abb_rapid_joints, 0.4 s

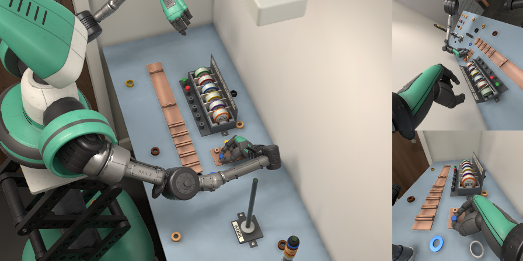R joints 58 30 -46 42 103 -93 -51, 500 -199 30, -60 27 -76, 42 91 0, 2, tips 14 34 124, 16 57 125, 7 45 63, -11 43 56, -22 41 51. L joints 56 33 -15 96 80 -100 -70, 540 184 285, 40 -7 -91, 17 98 -1, 16, tips 15 -25 124, 15 -68 126, 6 -44 74, -10 -40 66, -21 -39 60. Torso joints 243. Base. Camera -47 -1054 1540, 27 53 -80, 89 -46 0
T_ROB_R: MoveAbsJ [58.0,29.6,-46.0,42.5,103.1,-93.4,-51.4], vmax, fine, tool0;
T_ROB_R: g_MoveTo 1.9;
T_ROB_R: Set_thumb [14.4,34.0,124.0];
T_ROB_R: Set_index [16.0,57.0,124.8];
T_ROB_R: Set_middle [6.6,44.7,63.0];
T_ROB_R: Set_ring [-10.7,43.0,56.2];
T_ROB_R: Set_little [-22.4,41.4,50.8];
T_ROB_L: MoveAbsJ [56.0,32.6,-14.9,95.9,80.0,-100.5,-70.4], vmax, fine, tool0;
T_ROB_L: g_MoveTo 15.6;
T_ROB_L: Set_thumb [15.3,-25.4,124.3];
T_ROB_L: Set_index [15.0,-68.3,125.7];
T_ROB_L: Set_middle [6.2,-43.7,73.9];
T_ROB_L: Set_ring [-9.8,-40.2,65.6];
T_ROB_L: Set_little [-21.0,-38.7,59.8];
Set_torso [242.8];
Set_base [0.0,0.0,0.0];

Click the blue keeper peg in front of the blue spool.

T_ROB_R: MoveAbsJ [57.7,29.6,-46.0,42.3,103.2,-93.4,-51.3], vmax, fine, tool0;
T_ROB_R: g_MoveTo 6.6;
T_ROB_R: Set_thumb [14.2,30.5,124.1];
T_ROB_R: Set_index [14.9,60.7,124.9];
T_ROB_R: Set_middle [6.6,45.0,63.7];
T_ROB_R: Set_ring [-10.0,42.5,56.5];
T_ROB_R: Set_little [-21.8,41.5,51.6];
T_ROB_L: MoveAbsJ [56.1,32.6,-14.9,96.0,80.0,-100.5,-70.3], vmax, fine, tool0;
T_ROB_L: Set_thumb [15.5,-25.6,124.2];
T_ROB_L: Set_index [14.8,-68.1,125.6];
T_ROB_L: Set_middle [6.1,-43.3,73.7];
T_ROB_L: Set_ring [-9.9,-40.2,65.4];
T_ROB_L: Set_little [-20.6,-38.6,59.8];
Set_base [0.0,-0.1,0.0];
